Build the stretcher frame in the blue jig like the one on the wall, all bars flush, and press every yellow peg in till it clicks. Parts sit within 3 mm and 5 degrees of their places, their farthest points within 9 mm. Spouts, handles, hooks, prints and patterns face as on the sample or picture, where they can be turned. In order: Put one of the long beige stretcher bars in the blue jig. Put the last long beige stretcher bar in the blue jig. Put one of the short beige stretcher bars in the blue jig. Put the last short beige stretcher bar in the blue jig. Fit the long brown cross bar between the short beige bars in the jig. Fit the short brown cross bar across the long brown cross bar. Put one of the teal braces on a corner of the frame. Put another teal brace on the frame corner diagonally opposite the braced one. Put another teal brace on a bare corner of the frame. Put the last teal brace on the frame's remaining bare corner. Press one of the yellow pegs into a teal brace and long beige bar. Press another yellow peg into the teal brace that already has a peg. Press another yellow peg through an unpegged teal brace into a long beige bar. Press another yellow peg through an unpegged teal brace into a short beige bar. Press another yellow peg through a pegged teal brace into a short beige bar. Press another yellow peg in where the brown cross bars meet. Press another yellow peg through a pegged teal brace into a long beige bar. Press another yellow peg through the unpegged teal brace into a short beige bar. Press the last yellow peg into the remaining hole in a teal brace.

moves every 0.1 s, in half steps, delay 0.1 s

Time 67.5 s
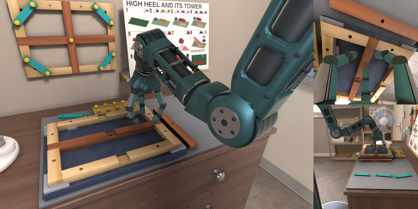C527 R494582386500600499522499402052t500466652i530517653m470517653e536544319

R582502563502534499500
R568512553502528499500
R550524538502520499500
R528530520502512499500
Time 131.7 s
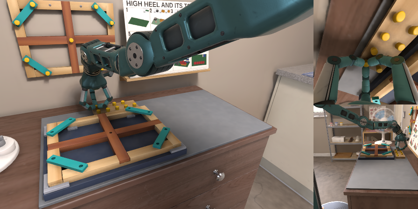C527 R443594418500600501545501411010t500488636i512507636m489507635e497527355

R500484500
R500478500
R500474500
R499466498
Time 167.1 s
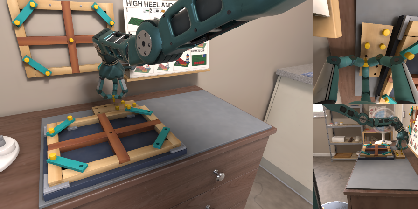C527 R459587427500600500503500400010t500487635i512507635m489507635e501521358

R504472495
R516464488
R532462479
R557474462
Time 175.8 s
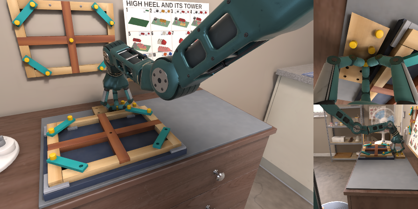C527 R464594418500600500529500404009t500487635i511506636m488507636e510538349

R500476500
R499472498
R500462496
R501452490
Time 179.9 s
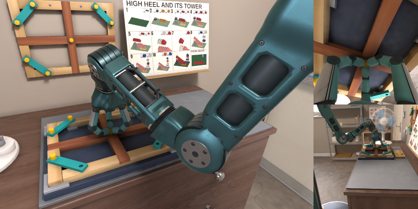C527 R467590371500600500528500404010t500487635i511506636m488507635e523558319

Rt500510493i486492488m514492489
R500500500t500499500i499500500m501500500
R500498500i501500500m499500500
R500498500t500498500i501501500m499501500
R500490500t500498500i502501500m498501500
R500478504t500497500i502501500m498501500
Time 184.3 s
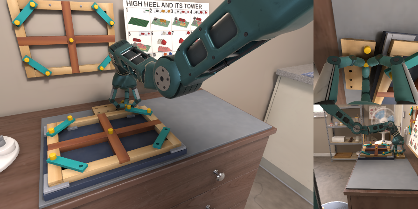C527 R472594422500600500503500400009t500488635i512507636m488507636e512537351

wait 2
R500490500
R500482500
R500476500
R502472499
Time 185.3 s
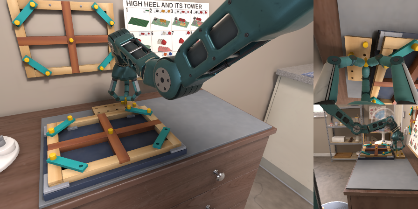C527 R472584420500600501503501400009t500488635i511507636m488507636e512538350

R482476406499504498500
R482492395
R483502389
R483502389
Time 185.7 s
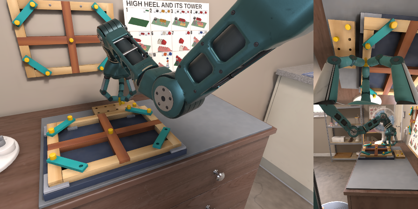C527 R469579402500600501501501400009t500488635i511507636m488507636e512545340

R483502389
R482500390
R483502389498498501500
R483502389500496500500
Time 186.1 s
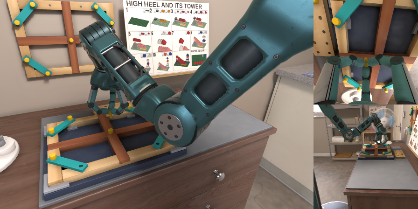C527 R465579379500600501501501400009t500488635i511507636m488507636e513552327

R483500389499494498500
R482500390497492499500
R484500394497492499500
R484502398499492498500
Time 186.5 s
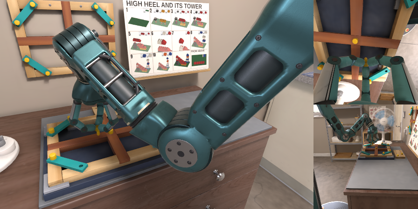C527 R461579355500600501505501400009t500488635i511507636m488507636e514555315

R485506411500492500500
R490510427498492501500
R493516453
R496518474
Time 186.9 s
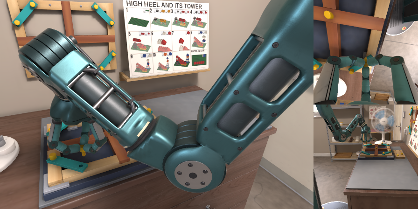C527 R458580337500600501510501401009t500488635i511507636m488507636e516557308

R498514489
hold
hold
hold
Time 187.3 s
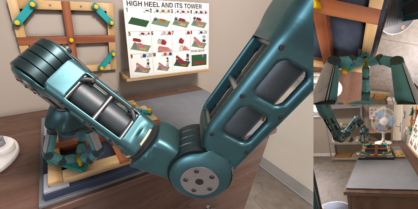C527 R458583333500600500511500401009t500488635i511507636m488507636e517557306

R499502503
R498506504
R498510501
R500512500
R502512499
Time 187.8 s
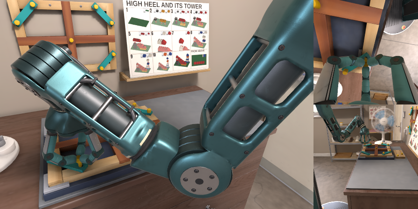C527 R457584333500600500511500401009t500488635i511507636m488507636e517558306

R502512499
R499516498
R499518498
R500520500499498498500
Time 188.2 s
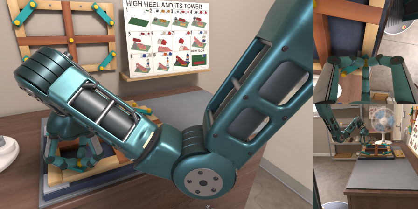C527 R458586333499600500511500401009t500488635i512507636m488507636e518558306

R502524499
R502528499
R502526499
hold
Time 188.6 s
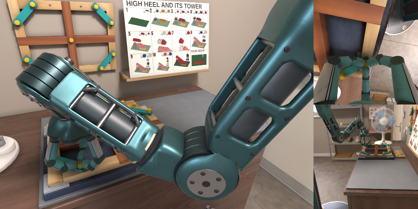C527 R458588333499600500512500401010t500488635i512507635m488507635e519558306

hold
R501518497
R501510497
R499506498
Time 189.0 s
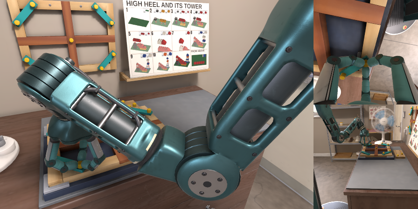C527 R458588333499600500512500401010t500488635i512507635m488507635e519558306

R499502498
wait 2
R499500498t500514489i480488482m520489483
Rt500505497i492495495m508496495
Rt500499500i500500501m500500501
R500498500t500498500i501501500m499501500
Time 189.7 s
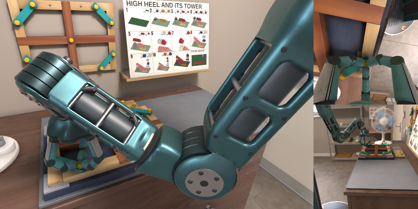C527 R458588333500600500512500401009t500488635i511507636m488507636e518558306

R499490503t500498500i502501500m498501500
R502478511500502500500t500498499i502501499m498501499
R508470533500504500500t500495500i505503500m496503500
R515472556500506500500t500494500
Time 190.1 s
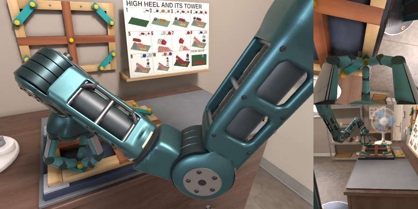C527 R458585334500600500511500401013t500486635i513508636m487508636e517558306

R519484579500508500500t500496501
R522494596500508500500t500498501
R524500607502508499500
R525500609503508501500
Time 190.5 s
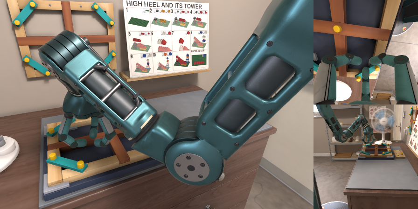C527 R461582349500600499506499400023t500480636i517510636m483510636e516557313

R525500609503506501500
R525498609500506500500
R526500608500504500500
R525500609
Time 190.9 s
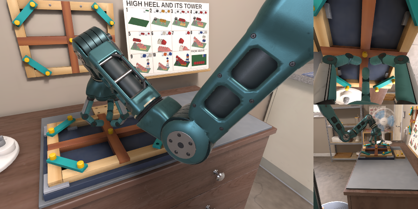C527 R467582372500600499501499400024t500480636i517510636m483510636e516554323

R525500609503502501500
R524498607
R525500606
R526500608
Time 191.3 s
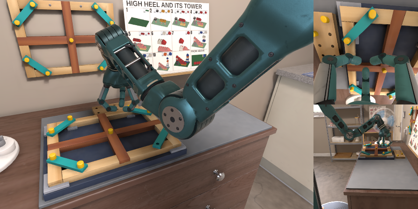C527 R472581394500600500500500400024t500480636i517510636m483510636e515550334

R525500606501496502500
R524504600
R520516581503496501500
R515528561
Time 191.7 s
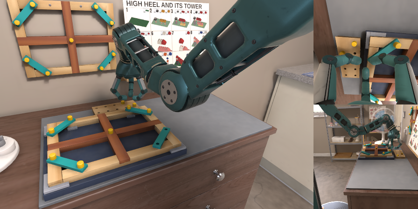C527 R478582416500600499501499400024t500480636i517510636m483510636e515542348

R507532535
R500526516
R498516504
hold
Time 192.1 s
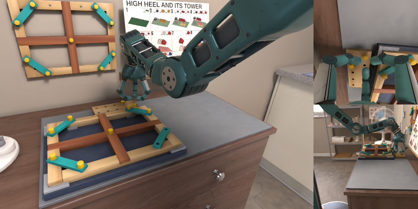C527 R480588425500600500502500400024t500480636i517510636m483510636e516538353

hold
hold
R500512500499500498500
R500524500
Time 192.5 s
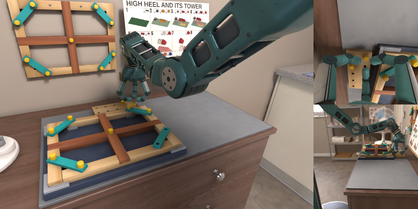C527 R480588426500600500502500400024t500480636i517510636m483510636e516538352

R500528500
R500526500
R500516500
hold
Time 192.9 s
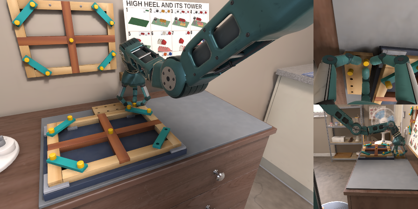C527 R480594426500600500502500400024t500480636i517510636m483510636e516538353

hold
Rt500503500i498499500m502499500
Rt500506500i496498500m504498500
hold
Rt500504500i496498500m504498500
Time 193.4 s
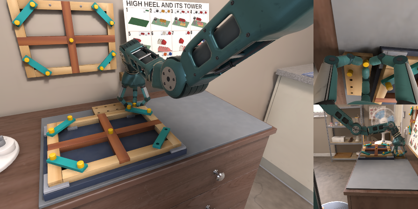C527 R480594426500600500502500400018t500484636i515509636m485509636e516538352

Rt500504500i496498500m504498500
Rt500504500i496498500m504498500
Rt500503498i495497497m504497497
Rt500510491i485491487m515492487
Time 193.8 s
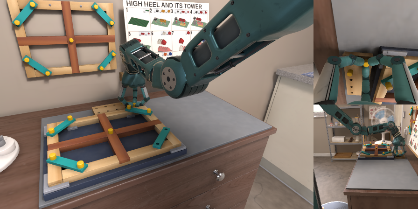C527 R480594426500600500502500400011t500487637i513507637m488507637e516538352

Rt500517484i477487476m523487476
Rt500518484i475486474m525486475
hold
hold
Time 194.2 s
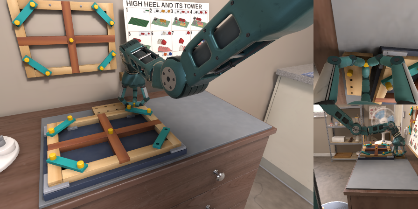C527 R480594426500600500502500400010t500488635i512507636m488507636e516538352

R500490500
R500482500
R500476500
R499476498
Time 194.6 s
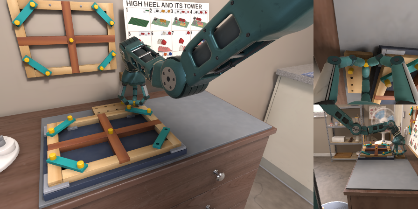C527 R480592426500600500502500400010t500488636i512507636m488507636e516538352

R503466494
R507456484
R518450468
R529454450
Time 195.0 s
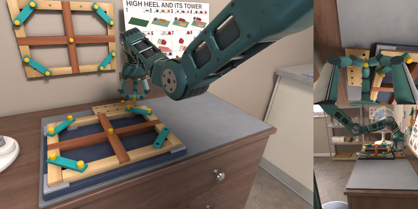C527 R481584424500600500502500400010t500488636i512507636m488507636e516539352

R541472432
R548490416
R553500408
R553502408
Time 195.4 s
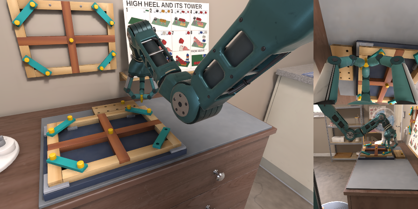C527 R489579409500600501502501400010t500488636i512507636m488507636e522548342

R553502408
R554502410
R550502412
R548502416
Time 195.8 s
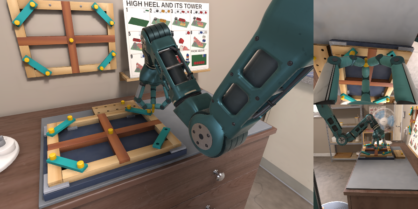C527 R500579390500600501502501400010t500488636i512507636m488507636e530557328

R542506429
R535512445
R521518464
R509520481
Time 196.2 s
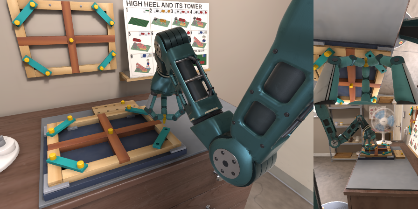C527 R508581376500600500502500400010t500488636i512507636m488507636e538562316

R503514494
hold
hold
hold
R500504500
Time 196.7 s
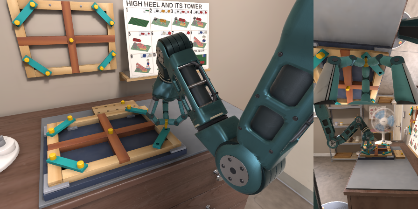C527 R509583374500600500502500400010t500488636i512507636m488507636e541563312

R502510499
R501512497501500502500
R499512498
R498510501
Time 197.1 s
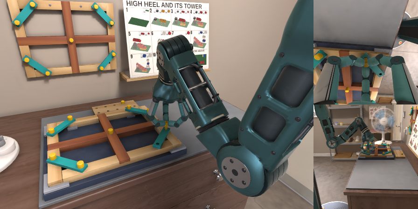C527 R509584374500600500502500400010t500488636i512507636m488507636e541563311

R499512503
R499514503
R500516500
R500518500
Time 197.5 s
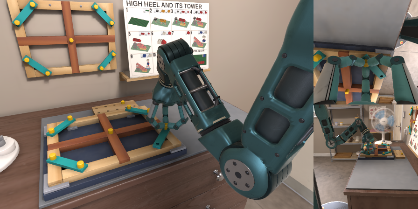C527 R509586374499600500502500400010t500488635i512507636m488507636e542563310

R499522498497500499500
R501524497
R501524497
hold
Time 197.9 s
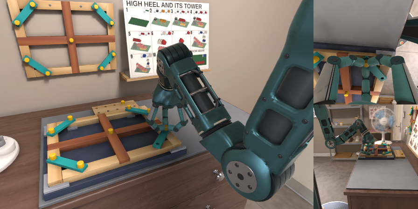C527 R509588374499600500503500400010t500488635i512507635m488507635e543563310

R501522497
R501516497
R499508498
R500504500499500498500
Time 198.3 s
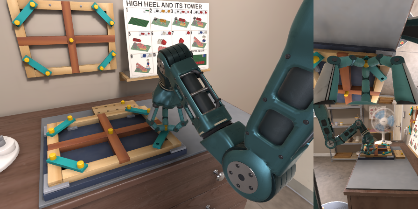C527 R509588374499600500502501400010t500488635i512507635m488507635e543563310

R500502500
hold
R500502500
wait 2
R500500500t500510493i486492489m514492489
Rt500500499i499500500m501500500
Rt500499500i501500500m499500500
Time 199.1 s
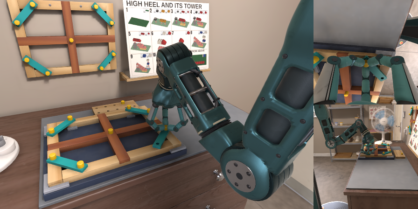C527 R509588374500600500503500400010t500488635i512507636m488507636e542563310

R500498500t500498500i501501500m499501500
R498488501t500498500i502501500m498501500
R494476506t500497500i502501500m498501500
R483470522502498499500t500494500i504502500m496502500
R469470542503494498500
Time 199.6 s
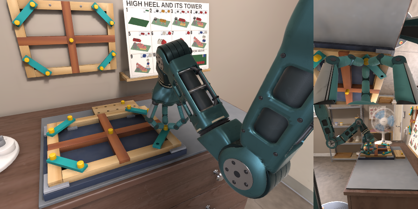C527 R508586375500600500502500400015t500485636i514508636m486508636e541563311

R455480561503492498500
R443492576504492500500t500499501
R436498584506492499500m499501501
R434500585506492499500
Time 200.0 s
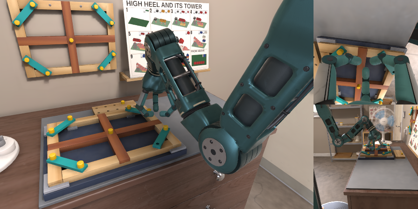C527 R500581386501600502507502400023t500480636i517510636m483510636e533560322

R434500585506492499500
R434500585506492499500
R434500585507492500500
R434502585509492499500
